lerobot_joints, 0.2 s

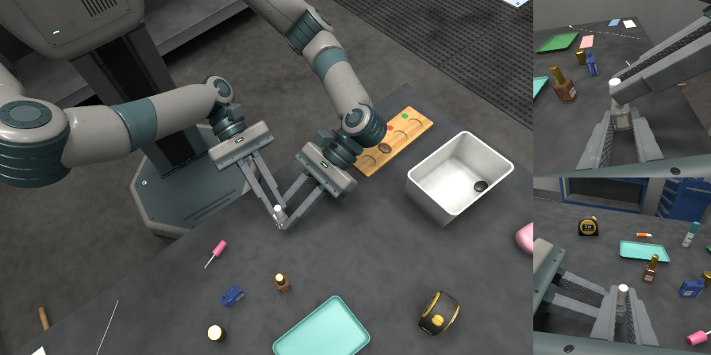R joints 85 -10 -123 99 -154 94 -53, 625 141 76, 87 -1 -49, 0 -100 2, 14. L joints 30 32 -27 83 95 -73 110, 634 147 19, 10 -86 -50, -99 -12 0, 27. Torso joints 720. Camera 920 53 724, -49 14 -86, 50 85 -14
{"right_j1.pos": 84.9, "right_j2.pos": -10.4, "right_j3.pos": -122.5, "right_j4.pos": 98.9, "right_j5.pos": -153.9, "right_j6.pos": 93.5, "right_j7.pos": -53.1, "right_grip.pos": 11, "left_j1.pos": 29.5, "left_j2.pos": 32.0, "left_j3.pos": -26.6, "left_j4.pos": 83.2, "left_j5.pos": 94.9, "left_j6.pos": -73.0, "left_j7.pos": 110.4, "left_grip.pos": 21, "t1.pos": 720.3}

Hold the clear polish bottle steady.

{"right_j1.pos": 84.3, "right_j2.pos": -10.5, "right_j3.pos": -123.1, "right_j4.pos": 98.4, "right_j5.pos": -154.4, "right_j6.pos": 93.3, "right_j7.pos": -52.8, "right_grip.pos": 7, "left_j1.pos": 29.5, "left_j2.pos": 32.0, "left_j3.pos": -26.5, "left_j4.pos": 83.2, "left_j5.pos": 95.0, "left_j6.pos": -73.0, "left_j7.pos": 110.3, "left_grip.pos": 17, "t1.pos": 720.3}
